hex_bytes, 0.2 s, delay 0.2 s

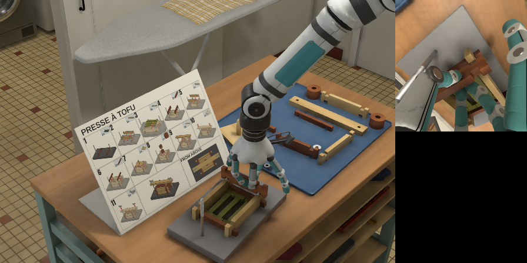R 134 994 1152, 0 100 0, -62 0 -79, 8, tips 0 -13 146, 89 -29 145, 7 10 146, -7 10 145, -89 -29 145. Base. Camera 1086, 0 59 81, 100 1 0

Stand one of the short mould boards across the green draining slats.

7FD80683B800800800FFF800800800800800800800800800800800800800800800800800800
